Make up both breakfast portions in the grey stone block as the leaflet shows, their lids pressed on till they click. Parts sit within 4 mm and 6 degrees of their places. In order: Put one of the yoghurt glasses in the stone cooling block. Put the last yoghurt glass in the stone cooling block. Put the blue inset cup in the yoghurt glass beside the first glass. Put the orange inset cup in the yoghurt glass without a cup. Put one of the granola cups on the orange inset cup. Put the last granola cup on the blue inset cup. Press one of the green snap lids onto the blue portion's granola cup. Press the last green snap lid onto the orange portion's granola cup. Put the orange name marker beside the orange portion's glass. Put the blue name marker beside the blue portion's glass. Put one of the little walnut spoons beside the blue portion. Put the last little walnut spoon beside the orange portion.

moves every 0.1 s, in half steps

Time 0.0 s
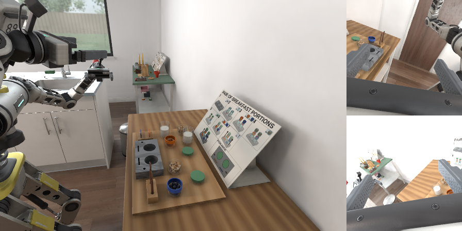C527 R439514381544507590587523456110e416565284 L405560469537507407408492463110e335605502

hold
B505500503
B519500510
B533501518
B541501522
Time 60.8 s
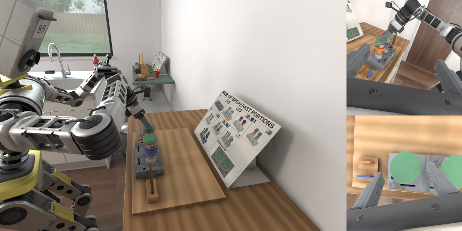C527 R472595413541589521545500411072e458556332 L415560482543507410410492457110e342605510

R488482582498520502500e515470603
R488496598498520502500
R489502604500522504500
R488512600500522504500
R490540584500518502500
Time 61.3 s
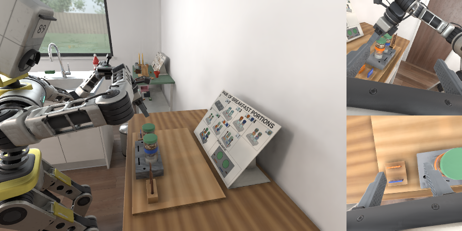C527 R469592436542590512527500404064e459551362 L415560482543507410410492456110e342605510

R494568563500512500500
R498592534500506500500
R500598512
R500582500
R500558500
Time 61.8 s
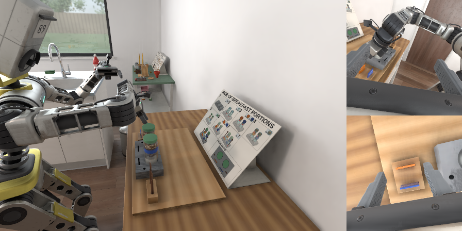C527 R467614447542590508520500402064e458561372 L415560482543507410410492457110e342605510

R500530500
hold
hold
hold
R504514500
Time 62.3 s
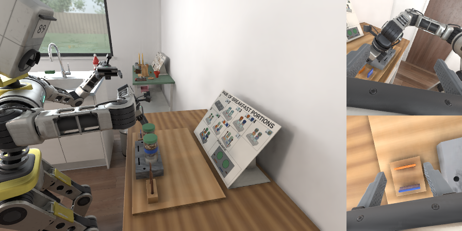C527 R467618448542590509520500402064e458563372 L415560482543507410410492457110e342605510

R506528501
R510538501
R510538503
R508534501
R506524501
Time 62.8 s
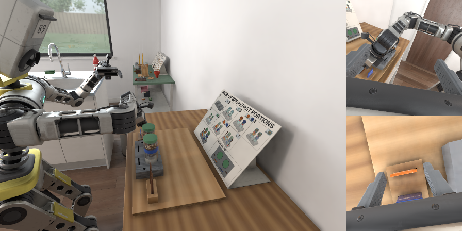C527 R470627448542590508520500402064e458568373 L415560482543507410410492457110e342605510

R502512502
hold
R500500500
R500500500500500500466
hold
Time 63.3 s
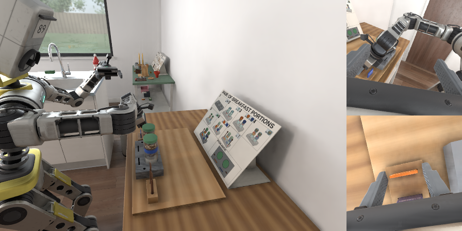C527 R470628448542590508520500402045e458569373 L415560482543507410410492457110e342605510

R500500500
hold
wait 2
R500482500
R500462500
R498446500
